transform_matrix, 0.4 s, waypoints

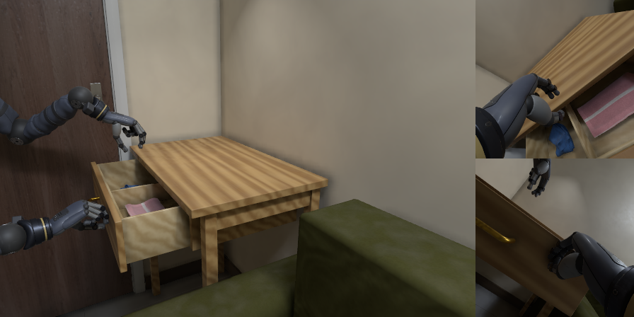R 460 -63 719, 76 22 -61, 58 18 79, 3, tips 15 37 124, 24 57 125, 6 52 123, -10 40 66, -21 39 60. L 583 152 881, 21 0 -98, -98 4 -21, 35, tips 15 -22 124, 24 -72 126, 6 -72 125, -10 -40 66, -22 -39 60. Base. Camera 469 -963 1144, 40 87 -28, 91 -42 0
right matrix: -0.284 0.583 0.762 0.460 0.959 0.181 0.219 -0.063 -0.010 0.792 -0.610 0.719; gripper: 0.003; thumb: 0.015 0.037 0.124; index: 0.024 0.057 0.125; middle: 0.006 0.052 0.123; ring: -0.010 0.040 0.066; little: -0.021 0.039 0.060
left matrix: -0.040 -0.978 0.206 0.583 -0.999 0.040 -0.003 0.152 -0.005 -0.206 -0.979 0.881; gripper: 0.035; thumb: 0.015 -0.022 0.124; index: 0.024 -0.072 0.126; middle: 0.006 -0.072 0.125; ring: -0.010 -0.040 0.066; little: -0.022 -0.039 0.060
base: 0.000 0.000 0.000

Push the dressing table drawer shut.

right matrix: -0.282 0.589 0.758 0.550 0.959 0.180 0.218 -0.061 -0.008 0.788 -0.615 0.719; gripper: 0.010; thumb: 0.015 0.037 0.125; middle: 0.007 0.067 0.129; ring: -0.010 0.040 0.065
left matrix: -0.040 -0.978 0.204 0.585 -0.999 0.040 -0.004 0.152 -0.004 -0.204 -0.979 0.880; index: 0.023 -0.072 0.126; little: -0.021 -0.039 0.060
